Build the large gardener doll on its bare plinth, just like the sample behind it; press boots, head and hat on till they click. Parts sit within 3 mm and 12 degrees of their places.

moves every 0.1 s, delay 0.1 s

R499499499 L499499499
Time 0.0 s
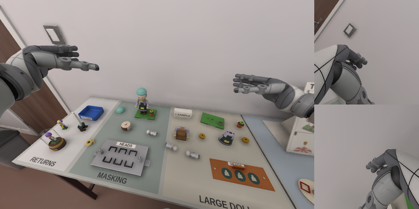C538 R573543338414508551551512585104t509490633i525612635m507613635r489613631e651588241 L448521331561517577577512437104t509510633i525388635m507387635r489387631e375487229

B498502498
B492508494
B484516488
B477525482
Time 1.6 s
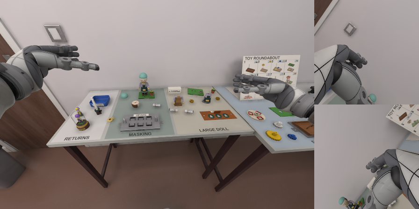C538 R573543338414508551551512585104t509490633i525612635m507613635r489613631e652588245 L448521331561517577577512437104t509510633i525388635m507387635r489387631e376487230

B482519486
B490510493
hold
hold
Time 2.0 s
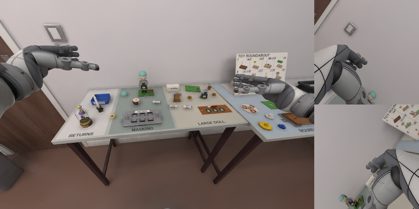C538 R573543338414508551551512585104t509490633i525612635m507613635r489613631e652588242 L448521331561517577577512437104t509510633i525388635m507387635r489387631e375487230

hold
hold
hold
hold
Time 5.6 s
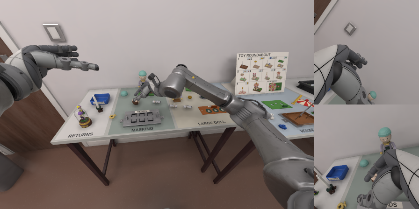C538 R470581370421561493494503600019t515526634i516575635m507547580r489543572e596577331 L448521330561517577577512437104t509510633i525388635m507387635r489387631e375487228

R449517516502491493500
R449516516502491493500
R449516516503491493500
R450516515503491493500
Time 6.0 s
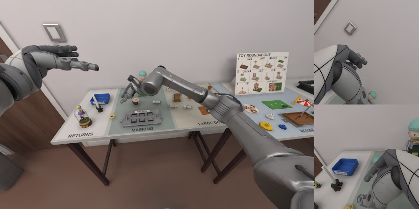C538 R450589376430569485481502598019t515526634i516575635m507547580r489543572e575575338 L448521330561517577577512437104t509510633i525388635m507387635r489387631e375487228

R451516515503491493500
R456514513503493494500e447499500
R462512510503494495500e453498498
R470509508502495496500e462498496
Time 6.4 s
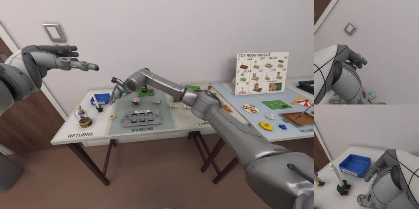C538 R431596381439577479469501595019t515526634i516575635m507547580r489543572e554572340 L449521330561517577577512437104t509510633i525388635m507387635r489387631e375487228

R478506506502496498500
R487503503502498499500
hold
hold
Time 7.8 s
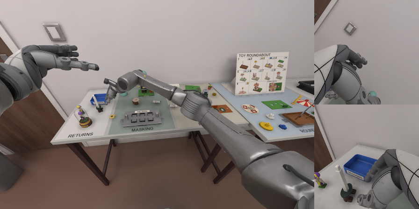C538 R423598384443579478465500594019t515526634i516575635m507547580r489543572e542571339 L449521330561517577577512437104t509510633i525388635m507387635r489387631e375487228

R474512489499500500500
R479509491
R484506493500501501500
R488503494
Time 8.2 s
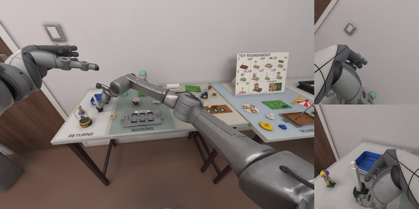C538 R413603380443579477465501594019t515526634i516575635m507547580r489543572e534572336 L449521330561517577577512437104t509510633i525388635m507387635r489387631e375487228

R493501496
hold
hold
hold
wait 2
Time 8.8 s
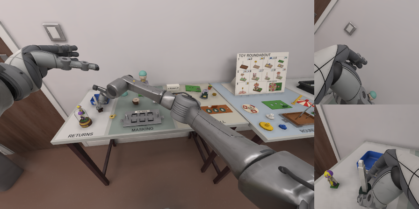C538 R411604379442579478465501594019t515526634i516575635m507547580r489543572e530572335 L449521330561517577577512437104t509510633i525388635m507387635r489387631e375487228

R502498499
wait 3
R501499499t501503500i500497500
Rt501505500i500496500
Ri500496500
Rt501504500i500495500
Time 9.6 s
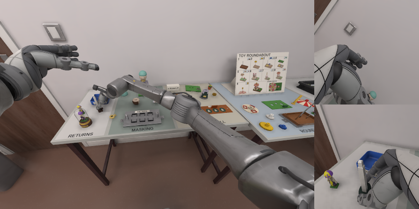C538 R411604379442579478465501594015t515528634i517573635m507547580r489543572e531572335 L449521330561517577577512437104t509510633i525388635m507387635r489387631e375487228

Rt501503500i500496500
Rt501503500i500495500
Rt500503500i500495500
Rt500503500i500495500
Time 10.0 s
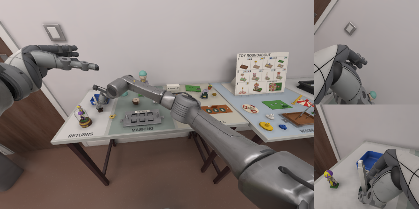C538 R411604379442579478465501594009t516533634i517568635m507547580r489543572e531572335 L449521330561517577577512437104t509510633i525388635m507387635r489387631e375487228

Rt500503500i500495500
Rt501504500i501495500
Ri501495500
Rt501504500i501495500
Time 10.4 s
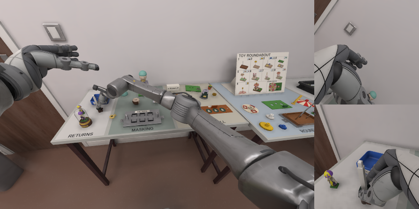C538 R411604379442579478465501594002t516536634i517562636m507547580r489543572e531572335 L449521330561517577577512437104t509510633i525388635m507387635r489387631e375487228

Rt500502499i500496498
Rt501509497i502490496m500500498r500501497
Rt501515494i502485493m500500496r500500497
Rt502517494i503485494r500500497
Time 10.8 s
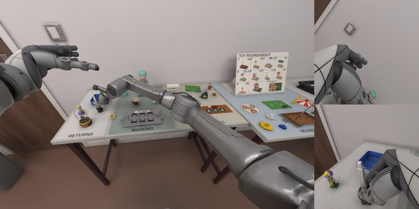C538 R411604379442579478465501594000t516537634i518559635m507547580r489543571e531572335 L449521330561517577577512437104t509510633i525388635m507387635r489387631e375487228

Rt501516495i502485494m500500497r500500497
Rt502516495i503485494m500500497r500500497
R502495499t501516495m500500497r500500497
R502488499t501516495m500500497r500500497
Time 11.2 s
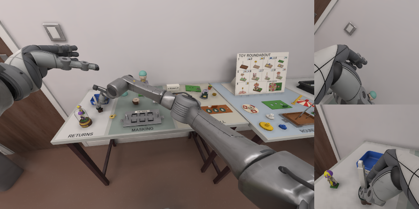C538 R411604379442579478465501594000t517538634i518559635m507547576r489544567e531572335 L449521330561517577577512437104t509510633i525388635m507387635r489387631e375487228

R506480501500502500500t501516495m500500497r500501497
R514476503500505500500t502515495m500500497r500501497
R524473506500508500500t502515495m500500497r500501497
R533469509500511500500t502515495m500500497
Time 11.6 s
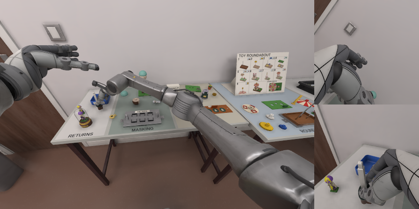C538 R413598380442579480468501595000t517539634i519559635m507547572r489544563e533568337 L449521330561517577577512437104t509510633i525388635m507387635r489387631e376487228

R540468512500514500500t502516495m500501497r500501498e529483509
R545468513500516499500t502516495e532485507
R548470514500517499500t502516495m500501499r500502499e531483506 L501499499
R549473515500517499500t502515495e532483504
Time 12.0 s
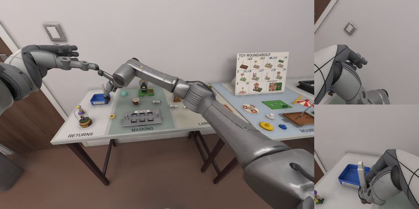C538 R428585385439579491487501599000t517539634i519559635m507548568r489545561e546561341 L449521330561517577577512437104t509510633i525388635m507387635r489387631e375487228

R551478515500518500500t502515495 Le501500502
R552481516500519500500t502516494
R553485516500520499500
R552487516500519499500
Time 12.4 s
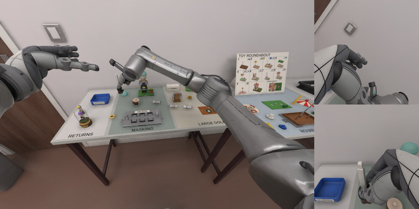C538 R448576393438578508513500599000t517539634i519559635m507548568r489547560e559556342 L449521330561517577577512437104t509510633i525388635m507387635r489387631e375487228

R553491516500519499500
R554494517500520499500
R554496517500520499500
R554497517499520499500
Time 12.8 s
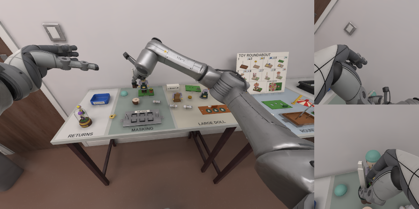C538 R470572401443579524539500592000t517539634i519559635m507548568r489547560e571551342 L448521330561517577577512437104t509510633i525388635m507387635r489387631e375487228

R554498517499520499500
R554499517500520499500e518500496
R553500517500520499500e516499496
R553501518500520500500e515499496
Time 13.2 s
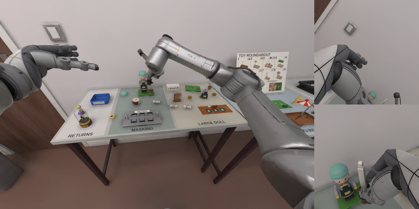C538 R492571409452579539563500578000t517539634i519559635m507548568r489547560e580549340 L448521330561517577577512437104t509510633i525388635m507387635r489387631e375487228

R553501518500521500500e513499496
R553503517500521499500
R552503517500520499500e510492497
R552506518500520500500e509488497 Le501499502
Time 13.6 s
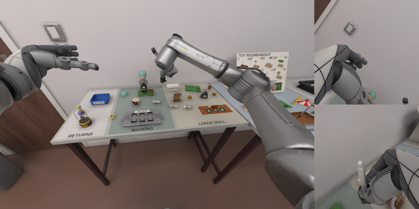C538 R514572417465579551582500557000t517539634i519559635m507548568r489547560e586548339 L448520330561517577577512437104t509510633i525388635m507387635r489387631e375487228

R552508518500520500500e507486497
R551512517500519499500e503491499
R550513517500519499500
R549518516500519500500e500501500
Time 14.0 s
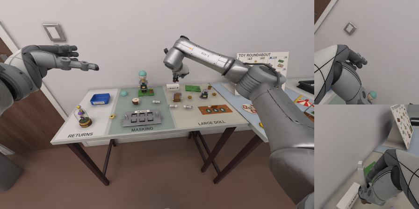C538 R535576425481579558595500532000t517539634i519559635m507548568r489547560e590543337 L448520330561517577577512437104t509510633i525388635m507387635r489387631e375487228

R548521516500519500500e496501502
R547523516500518499500e493504503
R541524514500516499500
R535524512500513500500
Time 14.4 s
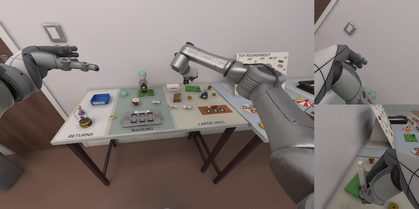C538 R556585433497579561600500506000t517539634i519559635m507548568r489547560e590544337 L448521330561517577577512437104t509510633i525388635m507387635r489387631e375487228

R529521509500511500500
R523517507500509500500
R514511504501506499500
R507505501
